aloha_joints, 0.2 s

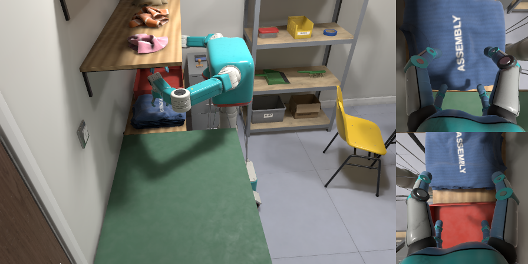R joints 61 54 -37 104 99 -87 104, 452 -161 232, 0 51 -86, 71 -61 -36, 126, tips 0 -72 123, 72 0 123, 0 72 123, -72 0 123. L joints 76 58 -69 109 -78 62 -71, 436 115 171, 0 -47 -88, -70 -63 34, 98, tips 0 57 123, 54 0 123, 0 -54 123, -55 0 123. Torso joints 476. Base. Camera 230 1699 1112, -1 -80 -61, -100 4 -4
[1.331, 1.014, -1.212, 1.905, -1.363, 1.086, -1.236, 0.78, 0.000, 0.057, 0.123, 0.054, 0.000, 0.123, 0.000, -0.054, 0.123, -0.055, 0.000, 0.123, 1.063, 0.939, -0.645, 1.823, 1.733, -1.518, 1.819, 1.00, 0.000, -0.072, 0.123, 0.072, 0.000, 0.123, 0.000, 0.072, 0.123, -0.072, 0.000, 0.123, 0.476, 0.000, 0.000, 0.000]

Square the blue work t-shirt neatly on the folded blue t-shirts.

[1.263, 1.082, -1.182, 1.911, -1.321, 1.058, -1.334, 0.65, 0.000, 0.051, 0.123, 0.041, 0.000, 0.123, 0.000, -0.042, 0.123, -0.042, 0.000, 0.123, 1.063, 0.939, -0.645, 1.823, 1.734, -1.519, 1.819, 1.00, 0.000, -0.071, 0.123, 0.072, 0.000, 0.123, 0.000, 0.072, 0.123, -0.072, 0.000, 0.123, 0.476, 0.000, 0.000, 0.000]
